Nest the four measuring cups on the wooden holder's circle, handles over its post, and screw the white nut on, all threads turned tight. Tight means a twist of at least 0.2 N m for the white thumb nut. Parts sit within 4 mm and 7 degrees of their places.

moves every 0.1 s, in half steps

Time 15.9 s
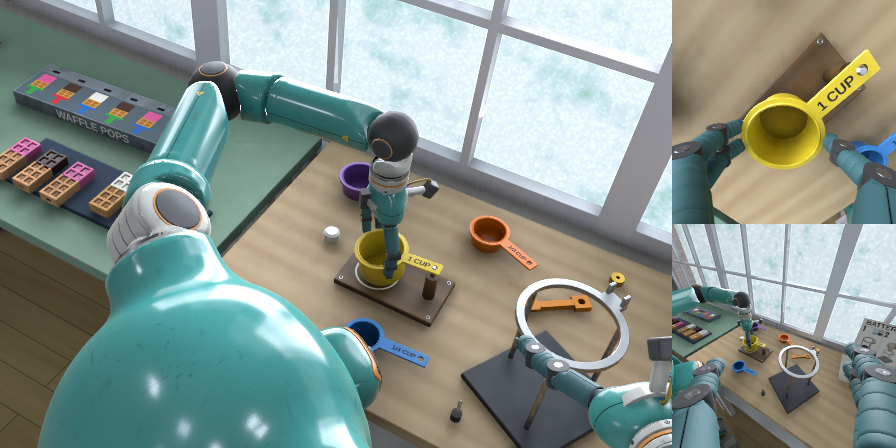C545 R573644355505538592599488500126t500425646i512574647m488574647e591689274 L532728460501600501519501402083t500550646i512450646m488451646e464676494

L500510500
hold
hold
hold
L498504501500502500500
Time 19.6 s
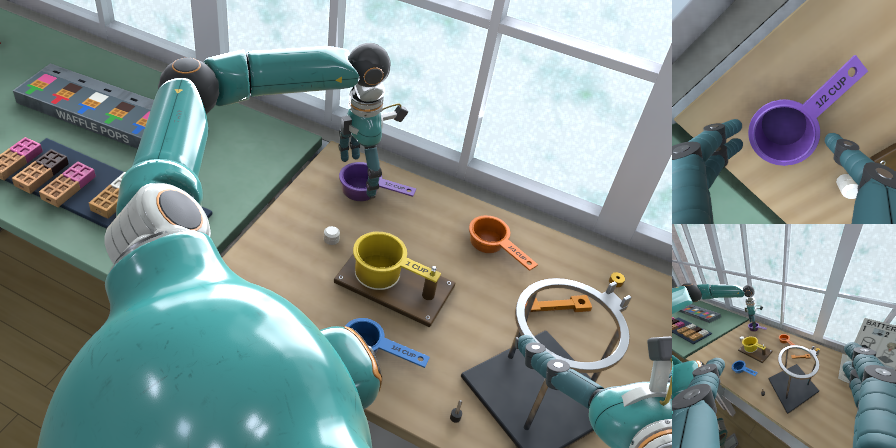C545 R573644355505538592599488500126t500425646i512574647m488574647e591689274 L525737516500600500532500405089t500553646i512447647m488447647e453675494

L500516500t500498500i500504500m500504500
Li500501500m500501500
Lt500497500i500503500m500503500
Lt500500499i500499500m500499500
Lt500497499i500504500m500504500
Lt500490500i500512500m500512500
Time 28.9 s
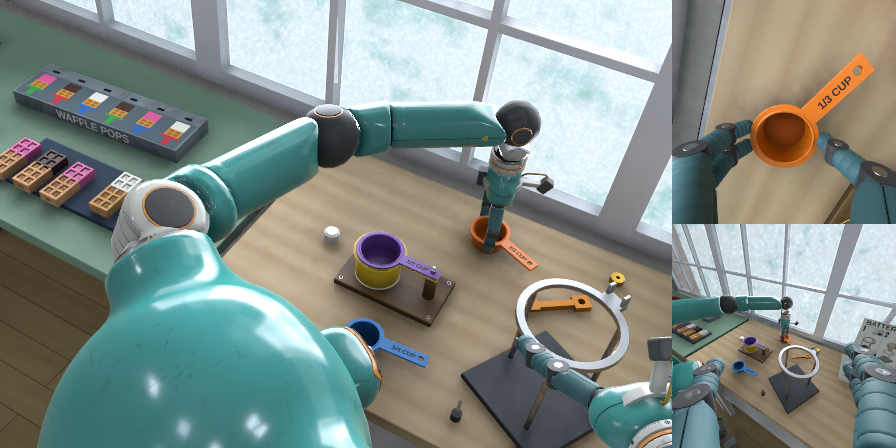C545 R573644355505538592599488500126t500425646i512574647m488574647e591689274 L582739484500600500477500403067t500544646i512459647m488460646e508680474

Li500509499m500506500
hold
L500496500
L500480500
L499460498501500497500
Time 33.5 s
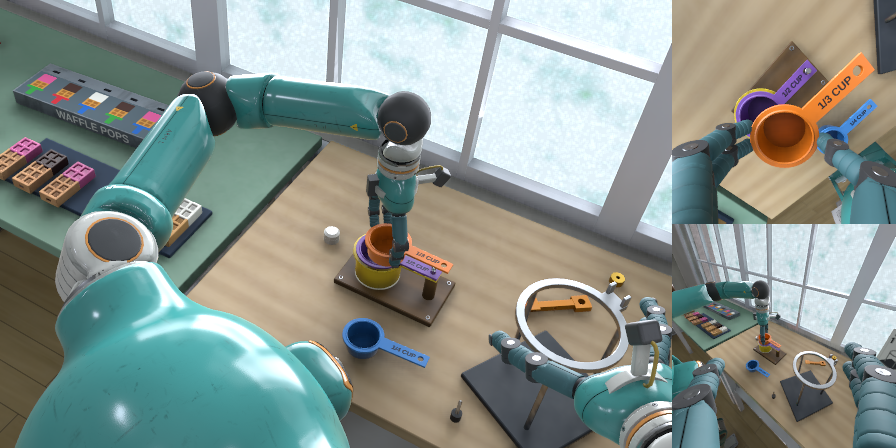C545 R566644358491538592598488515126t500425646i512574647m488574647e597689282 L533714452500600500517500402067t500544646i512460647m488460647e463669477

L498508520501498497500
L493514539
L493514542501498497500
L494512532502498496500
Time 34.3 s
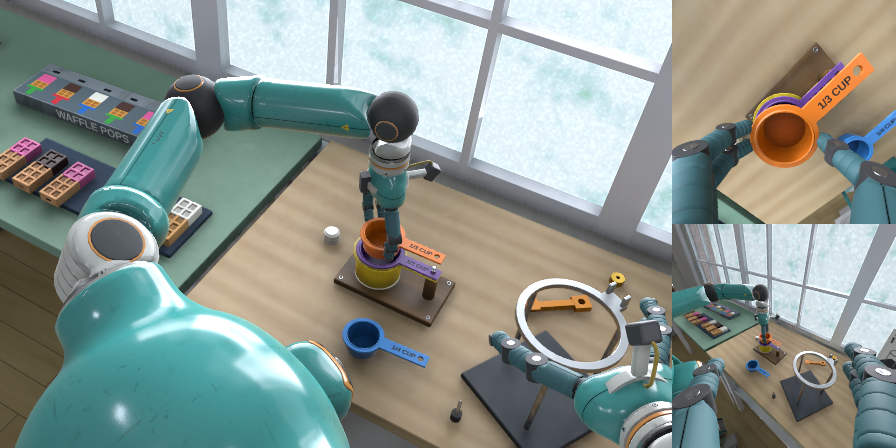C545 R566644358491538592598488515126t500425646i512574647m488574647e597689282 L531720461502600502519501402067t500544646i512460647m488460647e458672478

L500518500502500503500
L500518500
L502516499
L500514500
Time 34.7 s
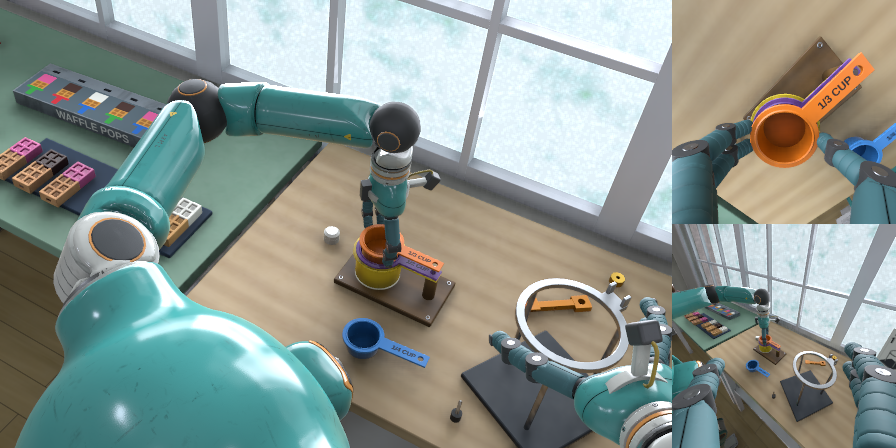C545 R566644358491538592598488515126t500425646i512574647m488574647e597689282 L531724461500600503519502402067t500544646i512460647m488460647e459674478

L500512500501500502500
L500510500
L500506500
hold
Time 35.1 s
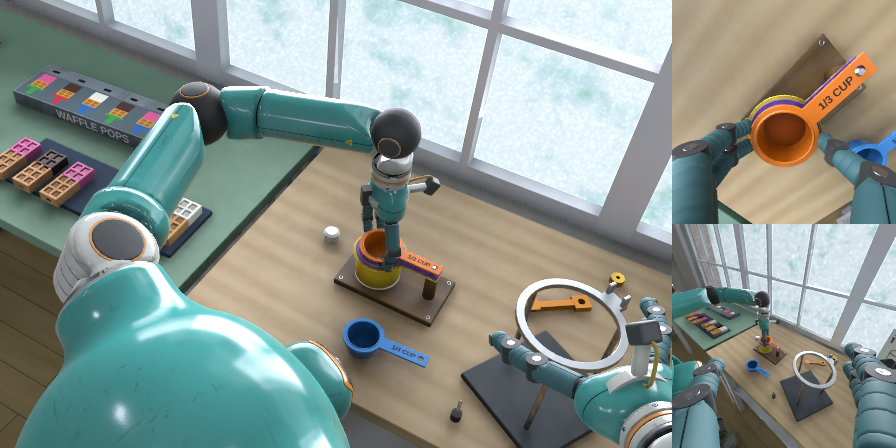C545 R566644358491538592598488515126t500425646i512574647m488574647e597689282 L531727461500600503519503402067t500544646i512460647m488460647e459675478

hold
L498500501500502500500
hold
L500500500500502500500
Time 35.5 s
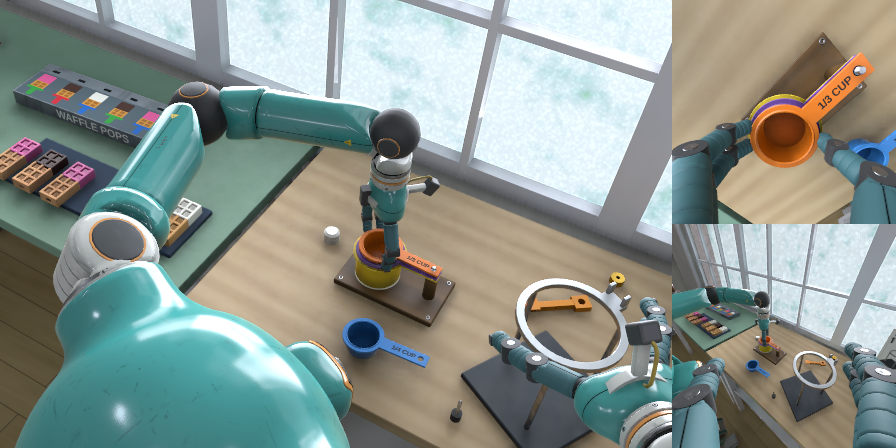C545 R566644358491538592598488515126t500425646i512574647m488574647e597689282 L531727461500600503518503402067t500544646i512460647m488460647e459675478

L500500500500502500500
L500500500500502500500
hold
hold
Lt500495500i500505500m500503500
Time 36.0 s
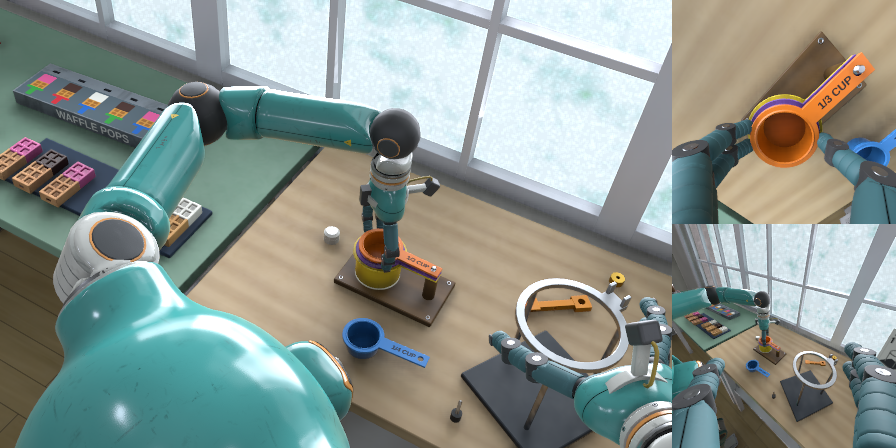C545 R566644358491538592598488515126t500425646i512574647m488574647e597689282 L531727461500600503517503401067t500544646i512460647m488460647e459675478

Lt500501500i500501500m500501500
L500498500500502500500t500502500i500498500m500498500
L500494500t500503500i500497500m500497500
L500478500500500500500t500503500i500496500m500495500
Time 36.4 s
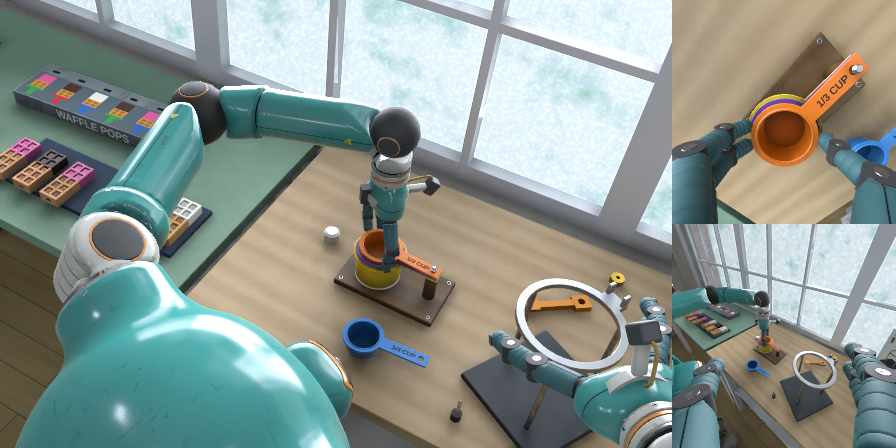C545 R566644358491538592598488515126t500425646i512574647m488574647e597689282 L531726461500600503516503401072t500546646i512457647m488458647e459675478

L497462495501498497500t500506500i500492500m500491500
L491460470509496483500t500504500
L484470439514496468500
L478492408511496472500
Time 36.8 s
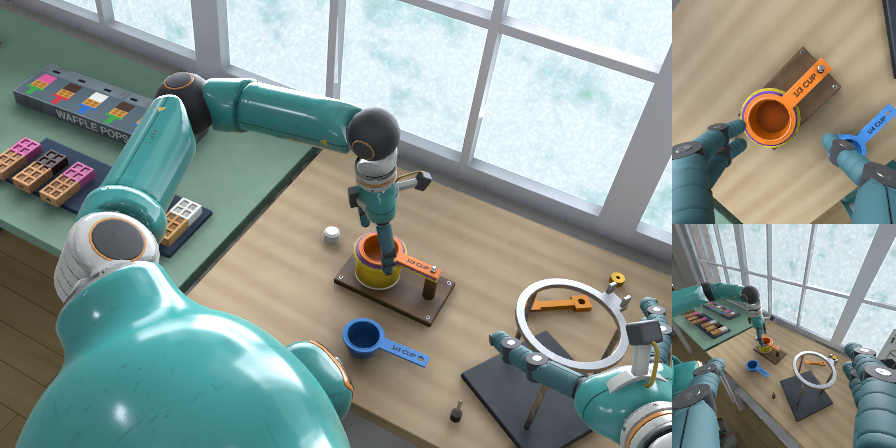C545 R566644358491538592598488515126t500425646i512574647m488574647e597689282 L529718452515598510520507402083t500551646i512451647m488450647e455671479

L476512391502496485500
L480526393490494503500
L483532405484494516500
L488530426486496520500
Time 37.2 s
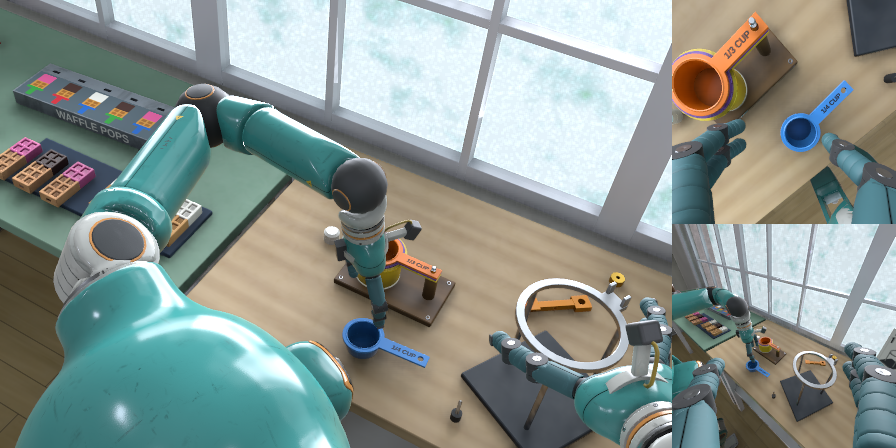C545 R567644358491538592598488515126t500425646i512574647m488574647e597689282 L525724429511599504523502403084t500551646i512450647m488450647e462675477

L490524445491498520500
L496514470
L499506491498500504500
hold
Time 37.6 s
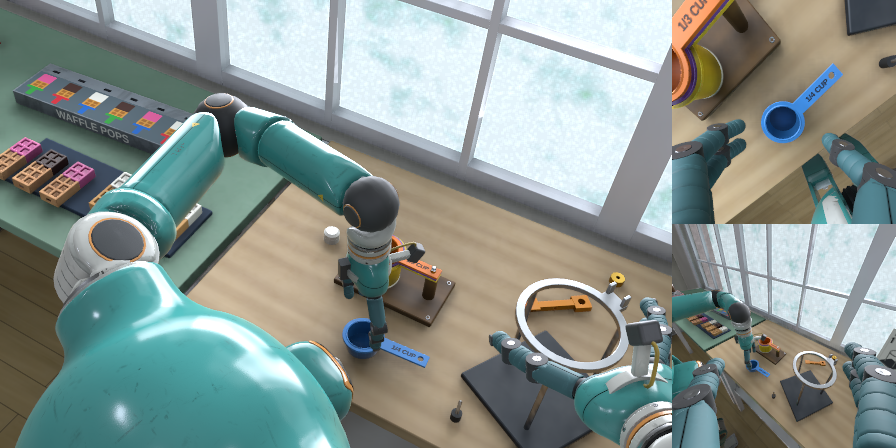C545 R566644358491538592598488515126t500425646i512574647m488574647e597689282 L524726424504600501524500403084t500551646i512450647m488450647e468678475

hold
L501516502499500503500t500494500i500504500m500504500
L502534503499498505500i500505500
L502544503499500505500m500504500
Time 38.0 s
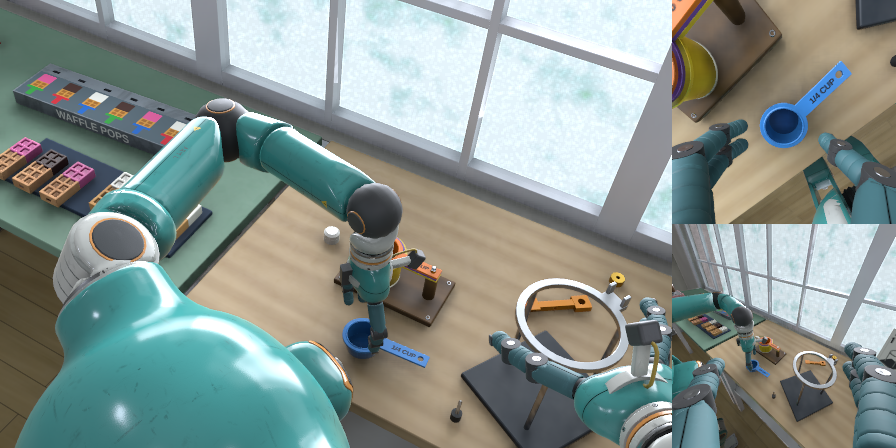C545 R566644358491538592598488515126t500425646i512574647m488574647e597689282 L524731424502600501525500403076t500546646i512454647m488453647e468680475

L501544502498500504500t500501500i500501500m500500499
L500538500499500503500t500498500i500502500m500502500
L502526499t500503500i500501500m500501500
L502514499t500498500i500504500m500504500
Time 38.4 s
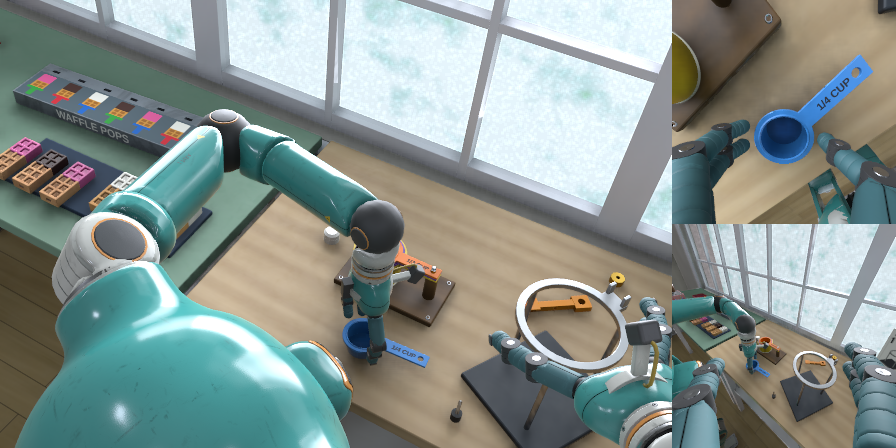C545 R566644358491538592598488515126t500425646i512574647m488574647e597689282 L524738424500600500524500403074t500546646i512455647m488455647e469684474

Lt500499500i500501500m500502500
Lt500497500i500502500m500503500
Lt500499500i500499500m500500501
Lt500497500i500504500m500504500
Lt500489500i500512500m500512500
Lt500488500
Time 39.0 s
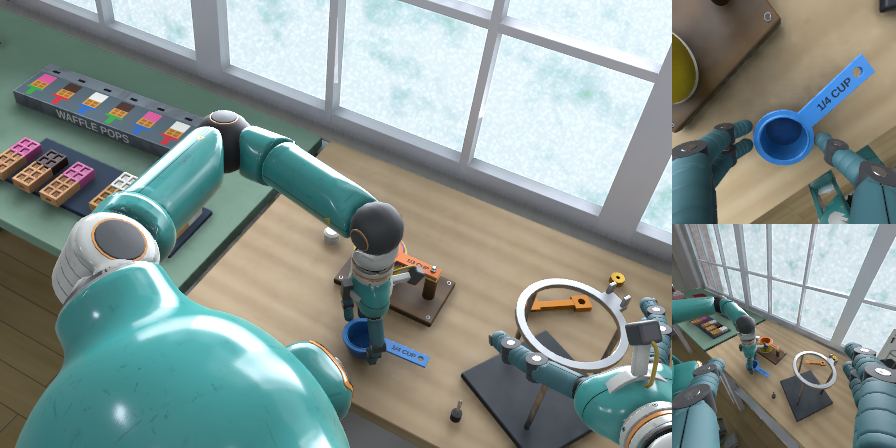C545 R566644358491538592598488515126t500425646i512574647m488574647e597689282 L524739424500600500524500403065t500542646i512460647m488460647e468685474

Lt500493500i500506500m500506500
Lt500498499i500501499m500500499
Lt500494498i500503499m500502499
L498500501t500492498i500506499m500505499
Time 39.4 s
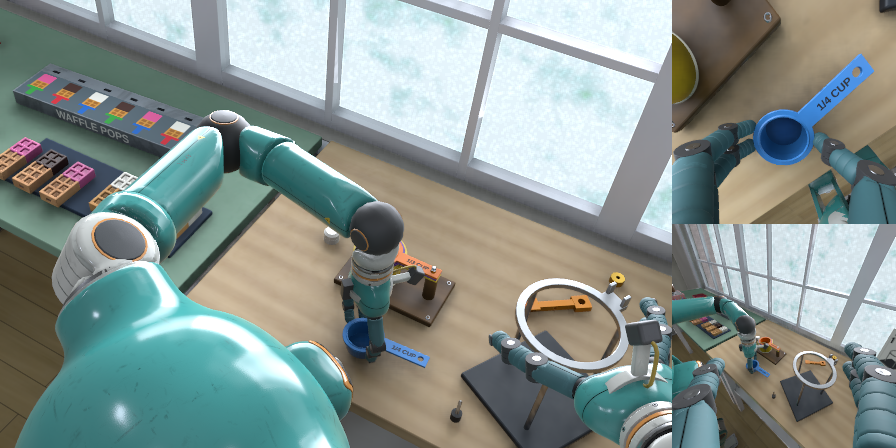C545 R566644358491538592598488515126t500425646i512574647m488574647e597689282 L524739424500600500524500403061t500540646i512462647m488462647e468685474

hold
Lt500491499i500508499m500508499
Li500509499
hold
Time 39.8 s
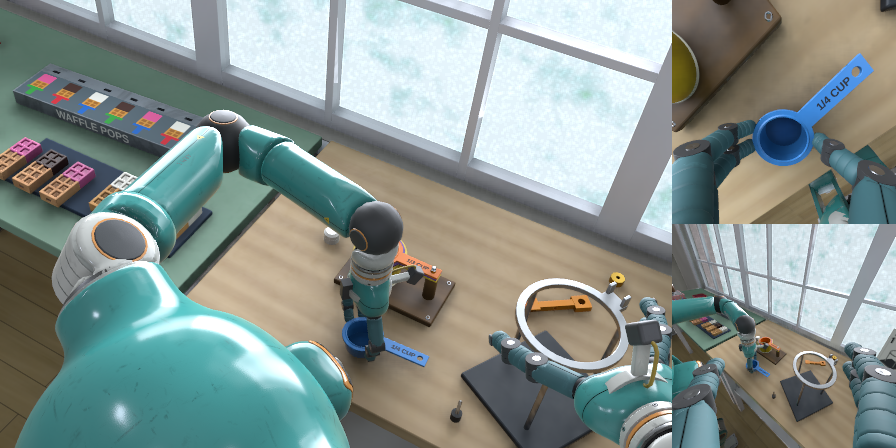C545 R566644358491538592598488515126t500425646i512574647m488574647e597689282 L524739424500600500524500403059t500539645i512462646m488463646e468685474

Li500508499
hold
hold
L500480500
L501458502501500497500
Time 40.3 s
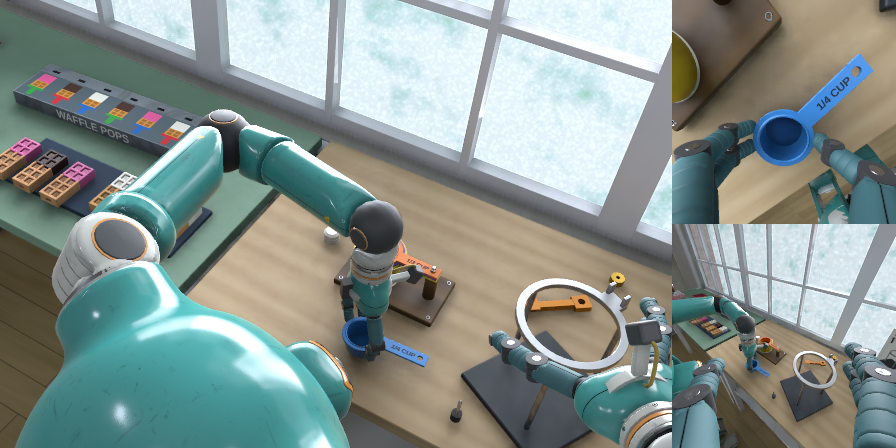C545 R566644358491538592598488515126t500425646i512574647m488574647e597689282 L524737424500600500524500403059t500539645i512462646m488463646e468684474

L504440514504502491500
L507428531506502482500
L511424554508504481500
L517428574508506486500
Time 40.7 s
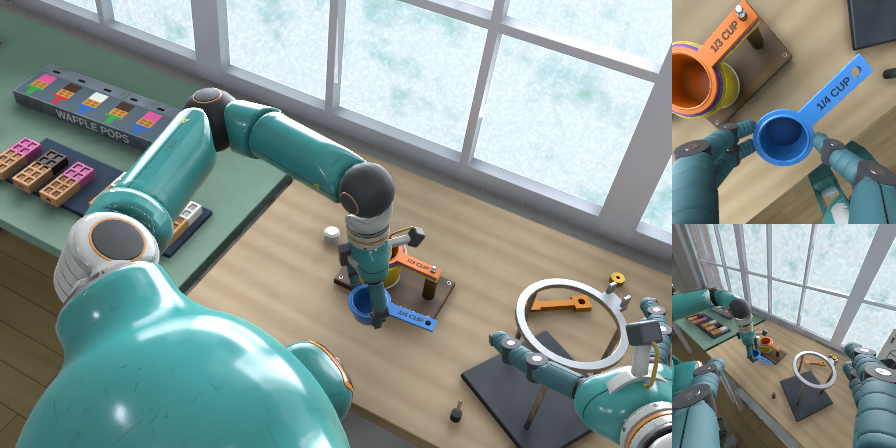C545 R566644358491538592598488515126t500425646i512574647m488574647e597689282 L526722431511599504522502403059t500539645i512462646m488463646e463675477

L525446583503504498500
L530466585498504508500
L529482571492504519500
L522492552491502520500
